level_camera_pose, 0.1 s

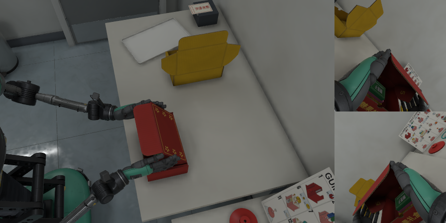R -61 909 445, 27 -4 96, 96 0 -27, 31, tips 56 104 75, 27 144 96, 5 155 100, -18 147 94, -40 123 85. L -79 908 532, 67 -4 -75, -75 1 -67, 30, tips 57 -103 74, 27 -143 97, 4 -153 102, -17 -146 95, -39 -122 86. Base. Camera 1842, 0 84 54, 100 0 0
R485727361527496596596500473031t500500500i500500500m500500500r500500500l500500500 L480727383567496425425501433030t500500500i500500500m500500500r500500500l500500500 B500500500

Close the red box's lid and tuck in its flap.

R484728362526496597597501475029t499500500i499499501m499498503r498496506l500499501 L480728382565495425424500435031t503501501i500499499r496508509l500502502
